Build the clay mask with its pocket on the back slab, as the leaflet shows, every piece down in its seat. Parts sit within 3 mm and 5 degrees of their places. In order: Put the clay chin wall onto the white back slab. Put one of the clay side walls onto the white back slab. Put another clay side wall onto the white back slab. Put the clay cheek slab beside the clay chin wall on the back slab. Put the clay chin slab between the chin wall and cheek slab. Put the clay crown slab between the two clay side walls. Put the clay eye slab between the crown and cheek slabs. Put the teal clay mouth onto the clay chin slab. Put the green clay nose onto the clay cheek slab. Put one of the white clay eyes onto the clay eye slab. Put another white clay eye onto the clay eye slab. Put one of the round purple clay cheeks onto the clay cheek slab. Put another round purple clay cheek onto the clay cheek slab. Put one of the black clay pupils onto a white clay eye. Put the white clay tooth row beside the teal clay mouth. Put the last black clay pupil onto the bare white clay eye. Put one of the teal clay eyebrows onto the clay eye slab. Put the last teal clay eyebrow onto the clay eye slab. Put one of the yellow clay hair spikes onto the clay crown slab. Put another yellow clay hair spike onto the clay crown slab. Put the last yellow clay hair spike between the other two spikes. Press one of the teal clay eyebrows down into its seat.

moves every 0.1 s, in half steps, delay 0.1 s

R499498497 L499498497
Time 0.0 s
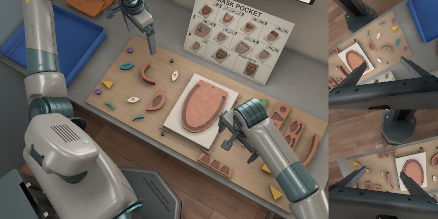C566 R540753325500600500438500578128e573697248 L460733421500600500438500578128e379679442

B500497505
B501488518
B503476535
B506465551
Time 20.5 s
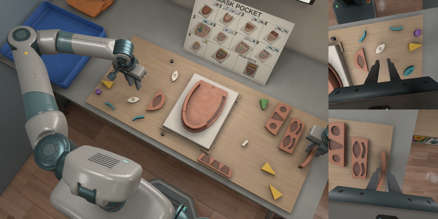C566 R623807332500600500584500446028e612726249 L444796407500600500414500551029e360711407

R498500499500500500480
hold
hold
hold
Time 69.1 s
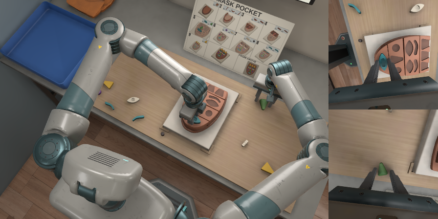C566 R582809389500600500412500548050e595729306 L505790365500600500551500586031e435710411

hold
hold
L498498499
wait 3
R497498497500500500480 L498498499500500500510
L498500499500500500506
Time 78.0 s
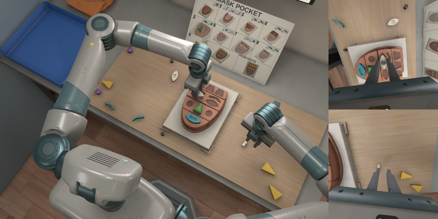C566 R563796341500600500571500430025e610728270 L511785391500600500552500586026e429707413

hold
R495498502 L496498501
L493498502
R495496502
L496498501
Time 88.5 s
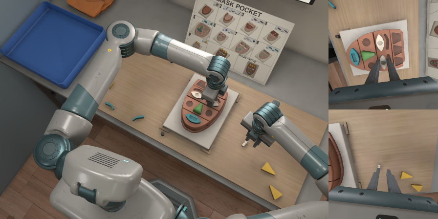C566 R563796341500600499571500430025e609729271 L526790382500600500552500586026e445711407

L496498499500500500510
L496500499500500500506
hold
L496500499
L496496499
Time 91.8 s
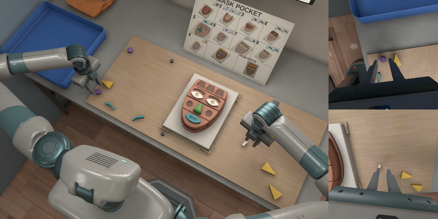C566 R562796341500600499571500430025e609729271 L397803409500600500551500586041e321715379

hold
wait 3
L503498497
L506498496
hold
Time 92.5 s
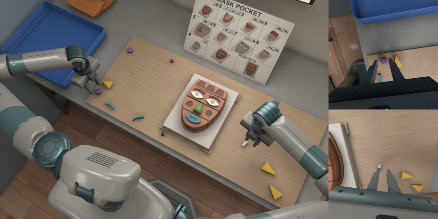C566 R562796341500600499571500430025e609729271 L397803409500600500551500586041e321715378

hold
hold
hold
L501512498
L501524498
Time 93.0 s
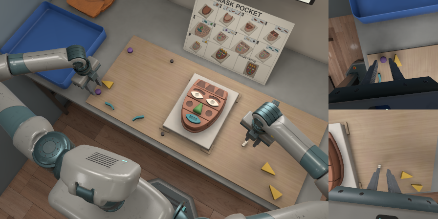C566 R562796341500600499571500430025e609729271 L398803409500600500551500586041e321715378

L501532498
L500530500
L501522498
L501514498
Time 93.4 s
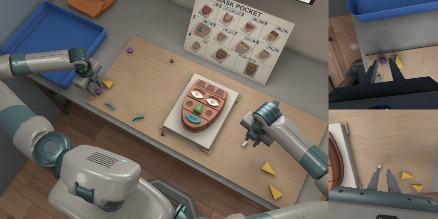C566 R562796341500600499571500430025e609729271 L398807409500600500551500586041e322716379

hold
L501500498500500500480
hold
hold
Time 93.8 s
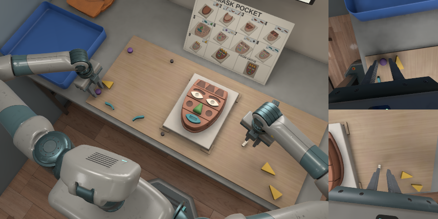C566 R562796341500600499571500430025e609729271 L398809409500600500551500586036e322716380

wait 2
L501490498500500500494
L503480497
L512462496
L529446491
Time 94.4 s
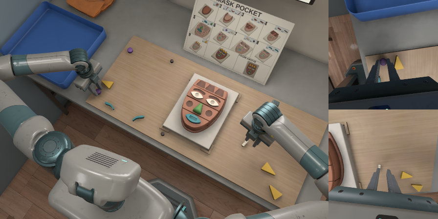C566 R562796341500600499571500430025e609729271 L398808409500600500551500586026e322716380

Re499502502 L568438481e540486543
L608440470500500500500e572486574
L640450462e606484598
L654458458e628486606
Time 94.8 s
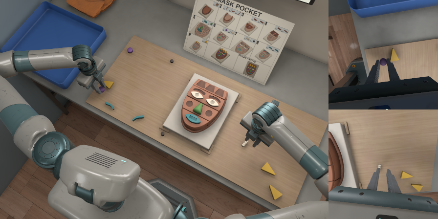C566 R562796341500600499571500430025e609729271 L406800407500600500550500586026e327714385

L659464456e644488605
L662464454e659484597
L664466453
L664466453
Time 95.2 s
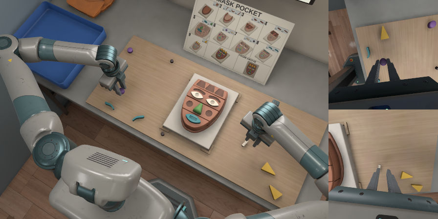C566 R562796341500600499571500430025e609729271 L432794401499600500550500586026e349712402

L664466455
L664466455e680480549
L662466454
L662466454
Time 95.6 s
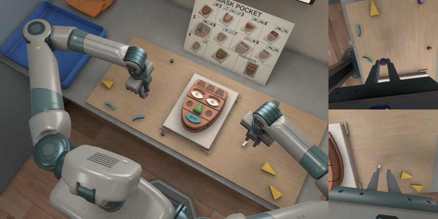C566 R563796341500600499571500430025e609729271 L459788394499600500550501586026e378709413

L659470456
L654478458
L638488463e645492491
L615498468
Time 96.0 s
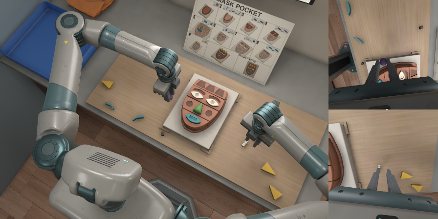C566 R563796341500600499571500430025e609729271 L485784387499600500550501586026e407706416

L582506478
L552510484
L526508492
hold
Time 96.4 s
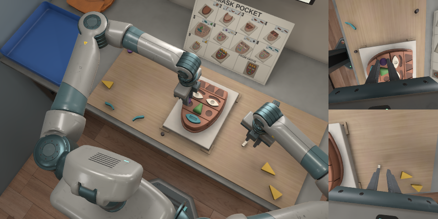C566 R563796341500600499571500430025e609729271 L501784382499600500550501586026e423706414

hold
hold
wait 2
L496498501
L494500500
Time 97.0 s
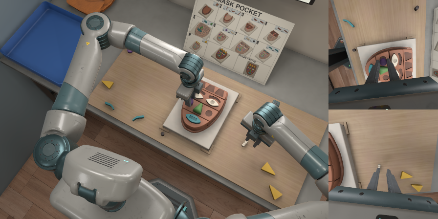C566 R563796341500600500571500430025e609729271 L503785382500600500550500586026e425707414

hold
hold
R498498499
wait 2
L498506499
L496514499
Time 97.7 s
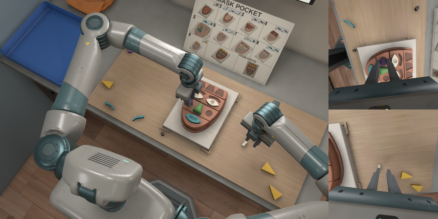C566 R563796341500600499571500430025e609729271 L502785382500600500550500586026e424707414

L496520499
L498518499
L498516499
L498512499
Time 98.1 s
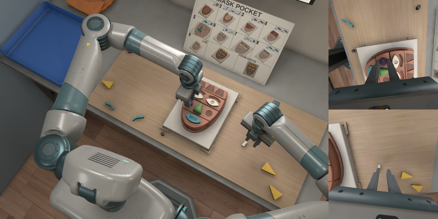C566 R563796341500600499571500430025e609729271 L502788382500600500550500586026e424709414

L497512497
L497510497
hold
hold
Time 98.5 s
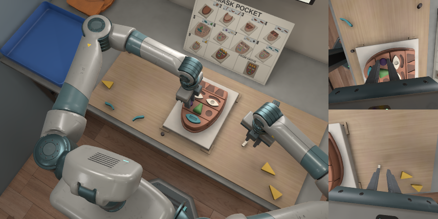C566 R563796341500600499571500430025e609729271 L502790382500600500550500586026e425710414

hold
L498502499500500500510
L498500499500500500506
hold
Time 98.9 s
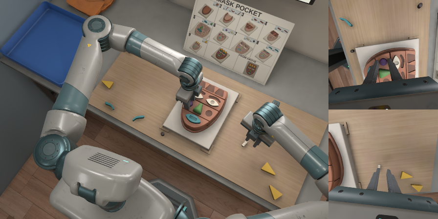C566 R563796341500600500571500430025e609729271 L502791382500600500550500586036e425710414

hold
L496492499
L496486499
L492470504
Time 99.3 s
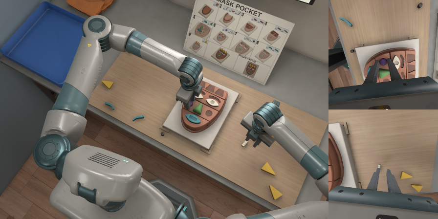C566 R563796341500600499571500430025e609729271 L502790382500600500550500586032e425710414

L487452513
L466446537
L437456571
L410478602e385490513
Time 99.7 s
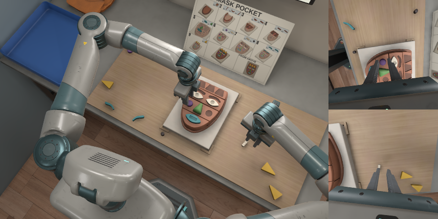C566 R563796341500600500571500430025e609729271 L500783385500600500550500586032e422707414

L393502620e370500510
L389520625500500500503
L389532626
L389534626500500500505
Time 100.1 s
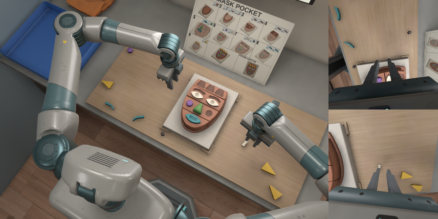C566 R563796341500600499571500430025e609729271 L483784404500600500550500586032e402706416

L389534626
L389534626502500501507e405520486
L389534625e420516485
L389536625e429516486
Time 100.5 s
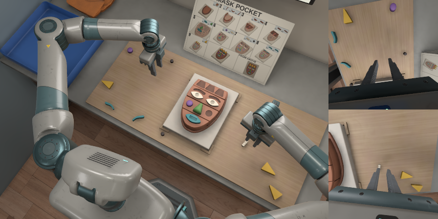C566 R563796341500600500571500430025e609729270 L466790425500600499551501586039e384710414

L389536625e439516485
L391534625
L393532626
L399532615502500501503
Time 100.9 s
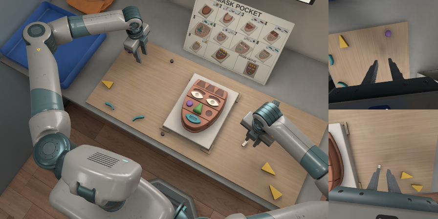C566 R563796341500600499571500430025e609729271 L448796446500600499551501586039e372713412

L411530598
L434528575
L455524550
L475518529
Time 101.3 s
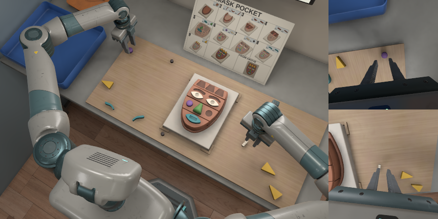C566 R562796341500600499571500430025e609729271 L434801462500600499551501586042e368716410

hold
hold
hold
hold
hold
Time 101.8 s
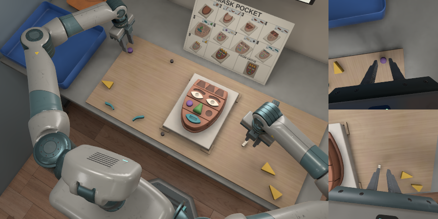C566 R563796341500600499571500430025e609729271 L432803464500600500551500586042e368718410

hold
L501498496
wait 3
L501496498
hold
hold
L501510496e511500504
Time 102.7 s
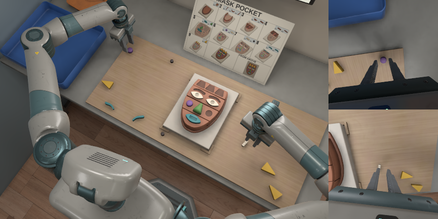C566 R562796341500600499571500430025e609729271 L432803464500600500551500586042e368718410

L501524496
L501534496
L501532498
L501522498
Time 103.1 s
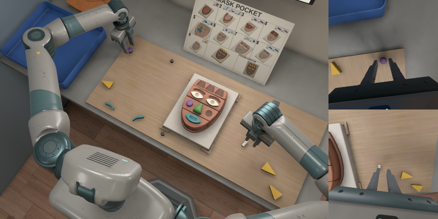C566 R563796341500600499571500430025e609729271 L432807464500600500550500586042e369718411

L501512498
hold
L501500498500500500479
hold
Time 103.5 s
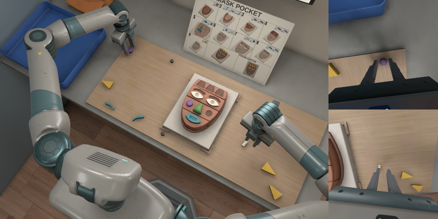C566 R562796341500600499571500430025e609729271 L432809464500600500551500586042e369720411

hold
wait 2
L501490498501500498494
L501482496
L508464488
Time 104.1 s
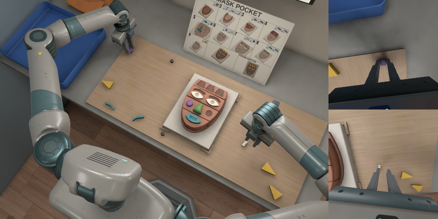C566 R563796341500600499571500430025e609729271 L432809464500600500551500586026e370720411

L522452474500500500500
L548446447
L574448420e521476507
L597452396e536476512
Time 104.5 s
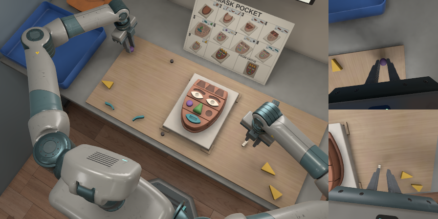C566 R562796341500600499571500430025e609729271 L435803461500600500551500586026e369717410

L608454383e547474516
L612456378
L615456377
L615456377
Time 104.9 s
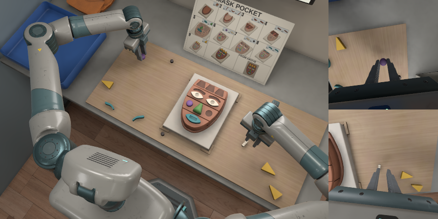C566 R563796341500600499571500430025e609729271 L452796444500600501550499586026e374713412

L615456377e593482518
L615456377e598476515
L613456376
L613458376
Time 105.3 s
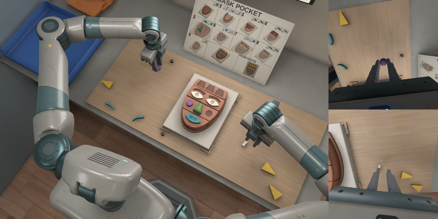C566 R563796341500600499571500430025e609729271 L471789424500600500550500586026e387710415

L615458377
L615458377e630476496
L615460377e639476489
L615466377e642476481
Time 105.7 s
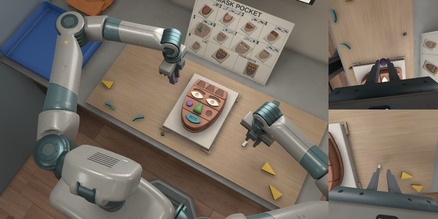C566 R563796341500600499571500430025e609729271 L490782405500600500550500586026e406706416

L615474377
L611488380
L603502385
L585520407
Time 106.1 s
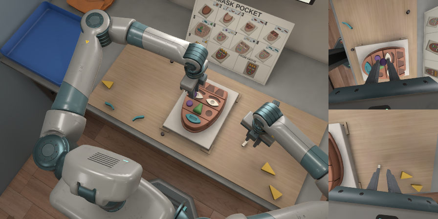C566 R563796341500600499571500430025e609729271 L509778385499600500550500586026e429702412

L563534429
L536536457
L516530478e527518490
L505518493
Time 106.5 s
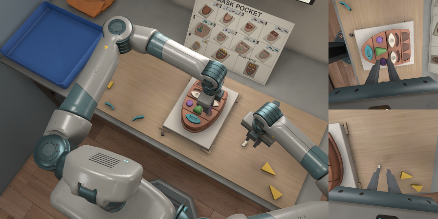C566 R563796341500600499571500430025e609729271 L521782372499600500551500586026e445706407

hold
hold
hold
hold
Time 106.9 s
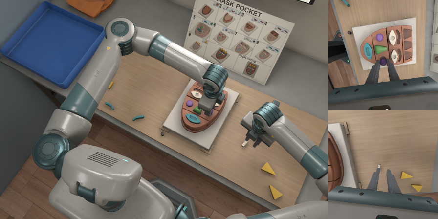C566 R563796341500600499571500430025e609728271 L522785371500600500551500586026e446707407

hold
hold
L496498499
L494498500
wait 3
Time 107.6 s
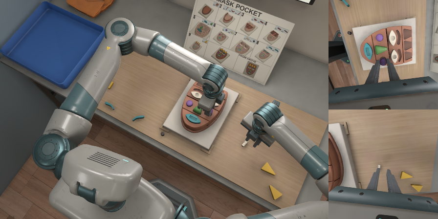C566 R563796341500600499571500430025e609728271 L522785371500600500551500586026e446707407

hold
L496506499
L496516499
L496522499
L498522499
L499518497
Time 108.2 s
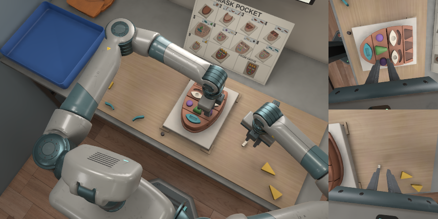C566 R563796341500600500571500430025e609728271 L522787371500600500551500586026e445708407

L497514497
L496510499
L496508499
hold
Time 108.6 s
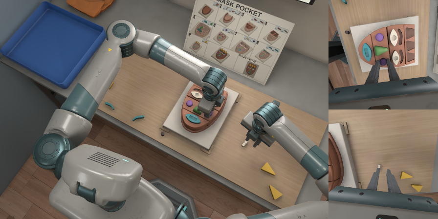C566 R563796341500600499571500430025e609728271 L522790371500600500551500586026e446710407

L498502499
hold
hold
L498502499500500500510
L498500499500500500506
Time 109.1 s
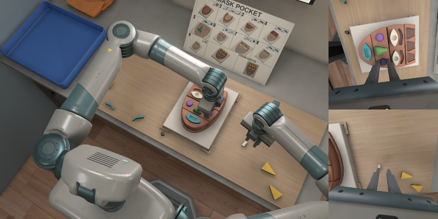C566 R563796341500600500571500430025e609728271 L522790371500600500551500586026e446710407

hold
hold
R496500501 L496490499
R491506501 L496480499
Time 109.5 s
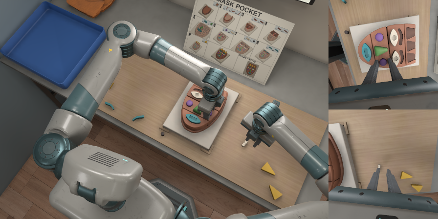C566 R563796341500600499571500430025e609728271 L522791371500600500551500586032e446710407

R485520506 L492460510
R478532509500498500500 L483438530
R475538512 L466432562
R477532511 L444444599
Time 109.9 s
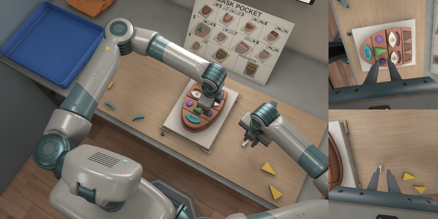C566 R561800342500600499571500430025e609730272 L521784373500600500550500586032e444708407

R482522509 L430468628e405482531
L422492645
L421512648
L422528646
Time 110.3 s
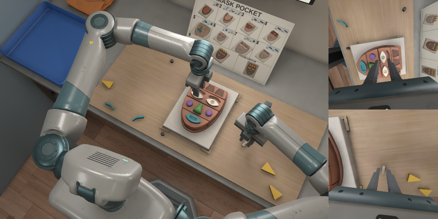C566 R558804344500600499572500430025e607733275 L510779394500600500551500586032e430704412

L424544645
L425556643e428534511
L426566641e438536508
L426570640e446536504
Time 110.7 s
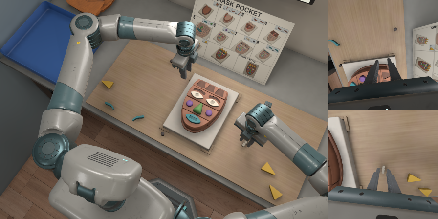C566 R558804344500600499572500430025e607733275 L498786417500600499551501586032e415708415

L428570634
L433566625
L445558604
L460548573
